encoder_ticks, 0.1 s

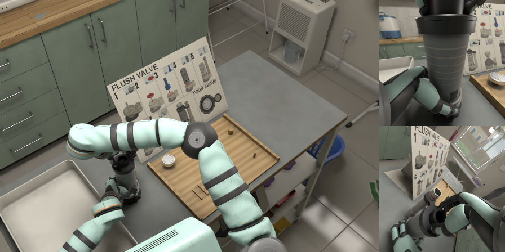R joints 130 40 -106 73 -130 139 -94, 573 -153 193, 1 0 -100, 1 -100 0, 31, tips 13 18 104, 21 61 106, 5 61 105. L joints 76 18 -56 89 47 -73 124, 574 -152 48, 7 -68 -73, -99 -10 0, 63, tips 13 -2 105, 18 -77 105, 3 -77 105. Torso joints 181. Base. Camera -89 132 1129, 51 -42 -75, -63 -78 0
3528,2498,838,2884,565,3626,976,31,13,18,104,21,61,106,5,61,105,2915,2258,1406,3060,2586,1221,3457,63,13,-2,105,18,-77,105,3,-77,105,181,0,0,2048

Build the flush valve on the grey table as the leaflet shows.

3529,2498,837,2883,565,3626,974,35,13,15,105,21,64,106,5,64,106,2915,2257,1406,3060,2587,1221,3458,48,15,-19,105,17,-64,106,4,-71,105,181,0,0,2048
